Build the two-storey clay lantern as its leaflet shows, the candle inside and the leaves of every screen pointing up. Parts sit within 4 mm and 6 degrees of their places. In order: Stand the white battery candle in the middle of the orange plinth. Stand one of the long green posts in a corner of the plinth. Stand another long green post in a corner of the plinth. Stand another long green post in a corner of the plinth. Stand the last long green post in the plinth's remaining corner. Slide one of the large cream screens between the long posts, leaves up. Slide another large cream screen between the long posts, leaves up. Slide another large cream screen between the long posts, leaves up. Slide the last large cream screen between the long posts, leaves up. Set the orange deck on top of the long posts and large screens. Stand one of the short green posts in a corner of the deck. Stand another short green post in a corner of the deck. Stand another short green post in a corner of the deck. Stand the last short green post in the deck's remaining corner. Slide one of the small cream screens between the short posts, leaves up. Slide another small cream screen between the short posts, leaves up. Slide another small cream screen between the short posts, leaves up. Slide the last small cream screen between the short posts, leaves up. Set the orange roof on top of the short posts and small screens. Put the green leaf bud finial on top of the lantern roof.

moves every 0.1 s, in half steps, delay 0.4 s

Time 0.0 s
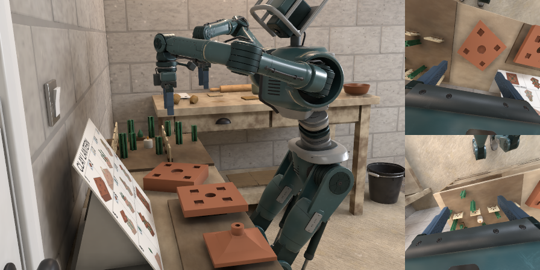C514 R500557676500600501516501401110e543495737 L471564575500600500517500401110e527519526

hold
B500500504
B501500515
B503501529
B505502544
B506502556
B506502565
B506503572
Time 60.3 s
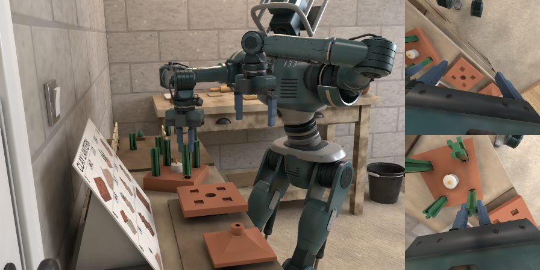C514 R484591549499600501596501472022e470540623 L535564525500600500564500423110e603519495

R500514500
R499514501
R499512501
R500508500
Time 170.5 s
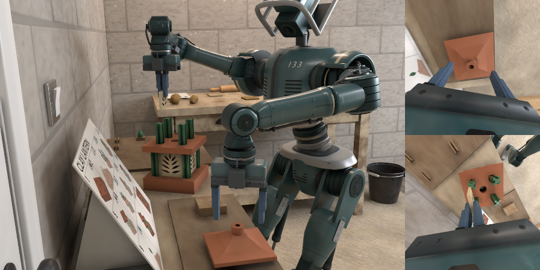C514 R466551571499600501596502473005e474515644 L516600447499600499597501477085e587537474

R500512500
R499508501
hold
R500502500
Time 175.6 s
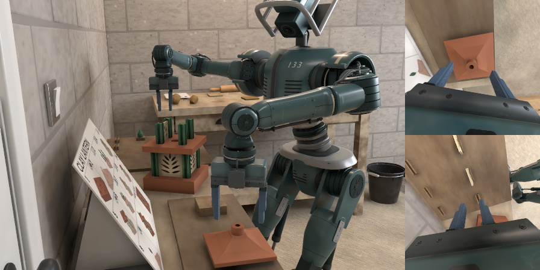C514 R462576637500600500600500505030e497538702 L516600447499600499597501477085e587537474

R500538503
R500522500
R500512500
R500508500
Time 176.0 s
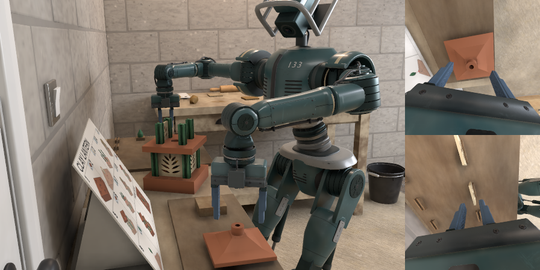C514 R461595646499600501599500514030e504541707 L516600447499600499597501477085e587537474

hold
hold
hold
R500508500
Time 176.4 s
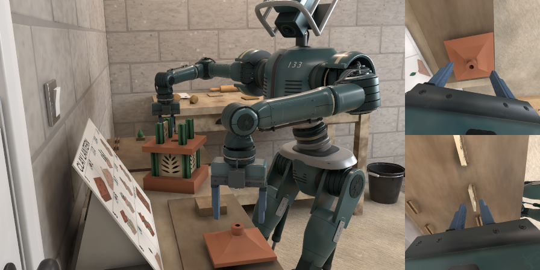C514 R461601646499600501599501516030e504541708 L516600447499600499597501477085e587537474

R500516500
R500528500
R499534499
R500534500
R500526500
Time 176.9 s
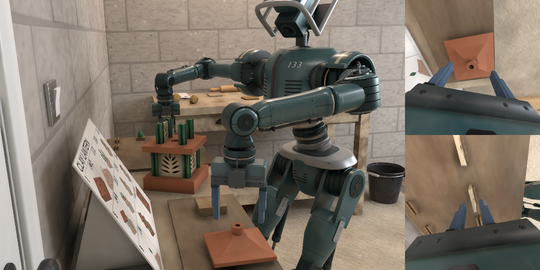C514 R461602647499600501599501516030e504541708 L516600447499600499597501477085e587537474

R500516500
R500508500
hold
hold
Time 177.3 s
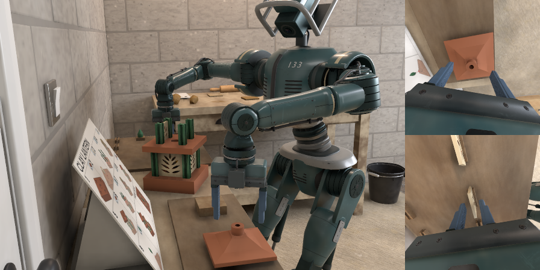C514 R461608647499600501599500516030e504541707 L516600447499600499597501477085e587537474

hold
R500500500500500500476
hold
hold
hold
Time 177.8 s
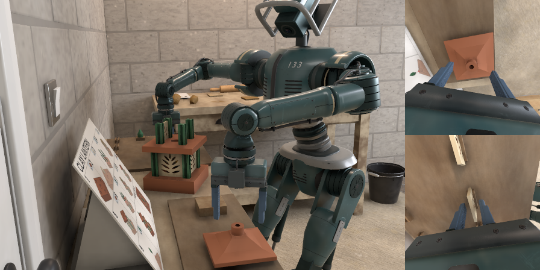C514 R461611647499600501599501516030e503541707 L516600447499600499597501477085e587537474

hold
hold
R500492500500500500497
R500478500
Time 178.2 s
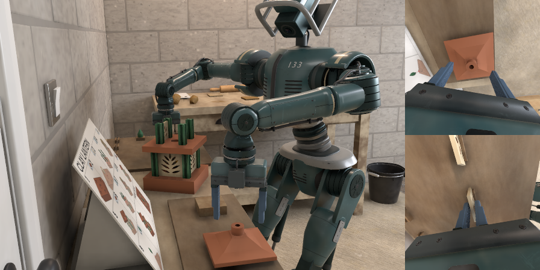C514 R461611647499600501599501516008e503541707 L516600447499600499597501477085e587537474

R500452500500494500500
R500426497500486500506
R502408491500476500500
R503398484500470500500
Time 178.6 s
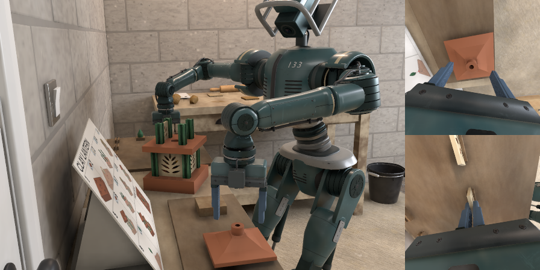C514 R461609647499600501599501516005e503541707 L516600447499600499597501477085e587537474

R506396476501468499500
R509398465501468499500
R512404454500466500500
R514412443500466500500
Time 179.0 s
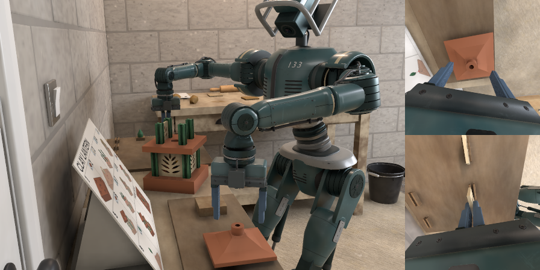C514 R462593645499600500596501528005e504540707 L516600447499600499597501477085e587537474

R516420431500466500500
R520428421501468499500e449450441
R521440414501468499500
R522446407500466500500
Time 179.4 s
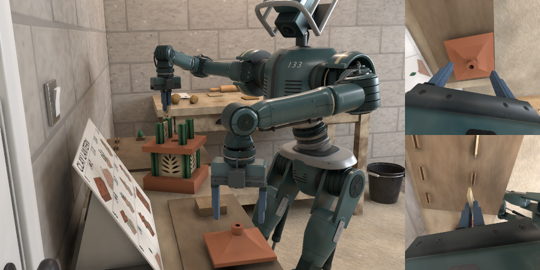C514 R464572637499600500587501550005e498538703 L516600447499600499597501477085e587537474

R526460402500466500500
R526468399500468500500
R525474397499466499500
R525482397499466499500e472468411
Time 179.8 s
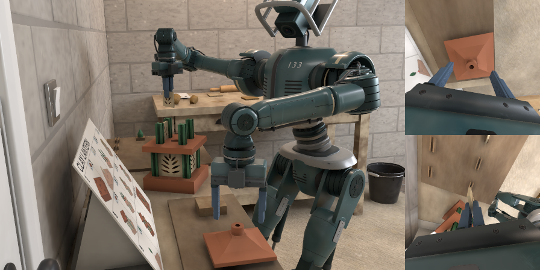C514 R467558620499600501572499569005e487529690 L516600447499600499597501477085e587537474

R525490397497468500500e479470409
R524494398499468501500e484478407
R522504410499472501500e488488414
R516516431500478500500e492498437
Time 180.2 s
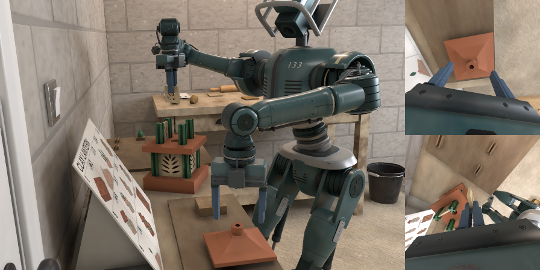C514 R473551599500600501553499585005e478521672 L516600447499600499597501477085e587537474

R510526458499484499500e495506463
R505526480
R501522493
R501518499
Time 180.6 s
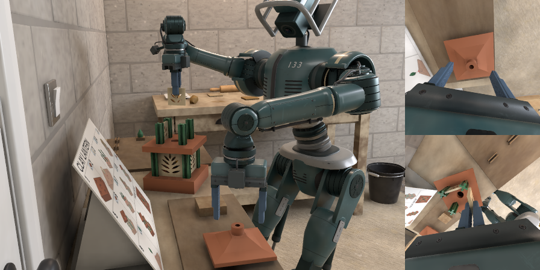C514 R477551579499600501533499594005e474517652 L516600447499600499597501477085e587537474

R500516500
R499510501
R499506501
R500502500
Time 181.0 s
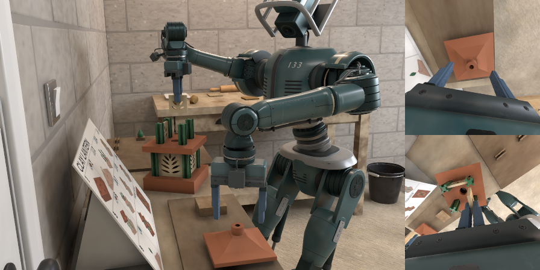C514 R478556575500600500528500596005e473518647 L516600447499600499597501477085e587537474

hold
hold
R500504500
R500510500500502500500
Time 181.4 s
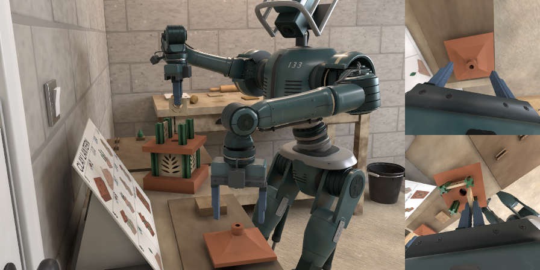C514 R478558575500600500528500596005e473519648 L516600447499600499597501477085e587537474

R499514501
R499516501
R500518500
R500520500
R500530500
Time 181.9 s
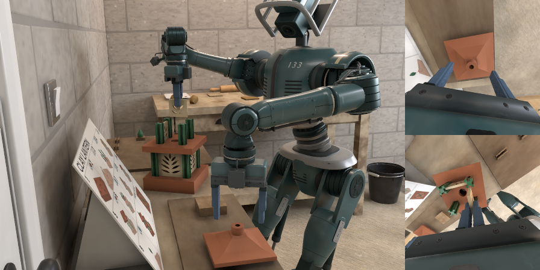C514 R478559575500600500529500596005e473520648 L516600447499600499597501477085e587537474

R500542500
R500550500
R500550500e496518507
R500542500e497514503
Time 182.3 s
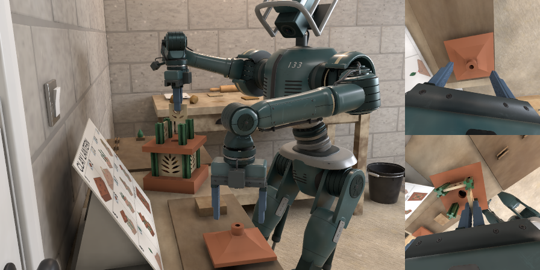C514 R478563575500600501529500596005e472522648 L516600447499600499597501477085e587537474

R500528500e499508501
R500518500
R500510500
R500504500500502500500
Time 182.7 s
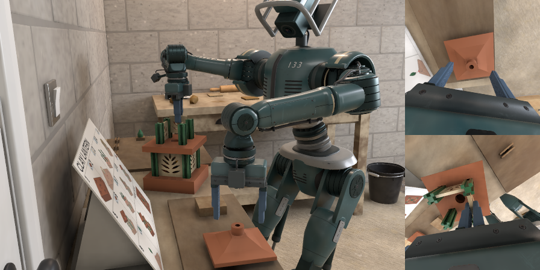C514 R478574575500600501529500596005e471526649 L516600447499600499597501477085e587537474

hold
hold
R500502500500500500525
hold
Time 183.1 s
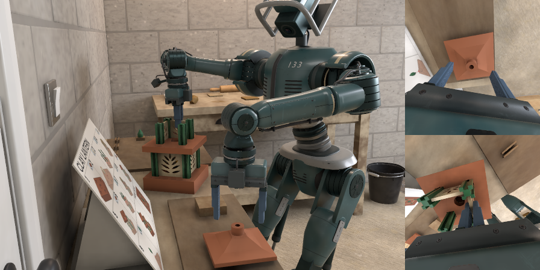C514 R478577575499600500529500596005e471527649 L516600447499600499597501477085e587537474

hold
hold
hold
hold
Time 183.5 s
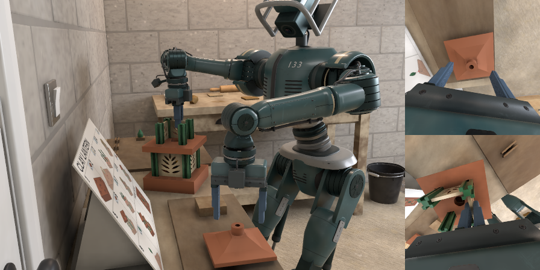C514 R478577575499600500530500595011e471527649 L516600447499600499597501477085e587537474

R499496501
R500482500
R500468503
R499458510500502500500
R494458524500508500500
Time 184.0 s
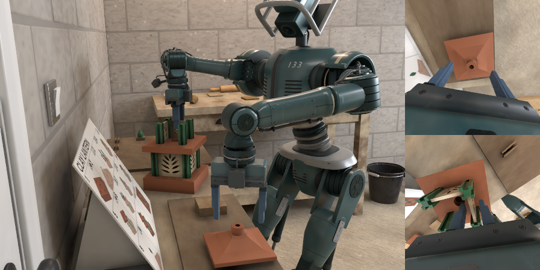C514 R478577575499600500530500595030e471527649 L516600447499600499597501477085e587537474

R487466553500516500500
R482480580500524500500
R477492600500530500500e522506598
R476498608500530500500e531508603
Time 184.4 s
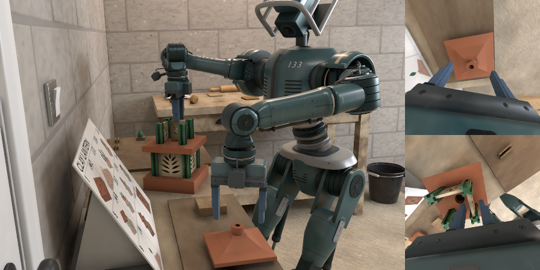C514 R478570576499600500531500595030e472525650 L516600447499600499597501477085e587537474

R476502610503530500500
R475504612503532500500
R476508610500532500500
R476510610500532500500
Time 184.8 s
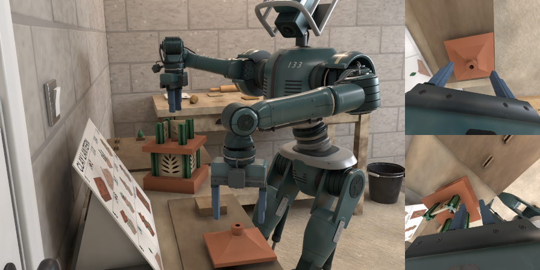C514 R474567594499600500548500588030e474525665 L516600447499600499597501477085e587537474

R476512610501530501500
R475516609501530501500
R476520608501530499500
R476524608501532499500
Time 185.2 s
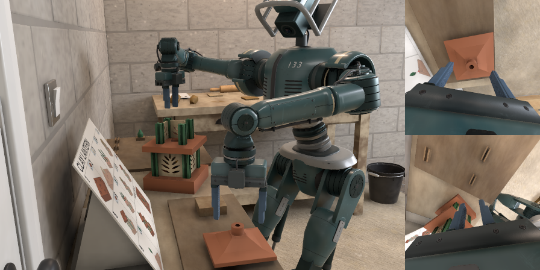C514 R469568617499600500566501575030e484530686 L516600447499600499597501477085e587537474

R476530605501532501500
R476536602501532501500
R477548600500532500500e563524535
R480558592500530500500e557524529
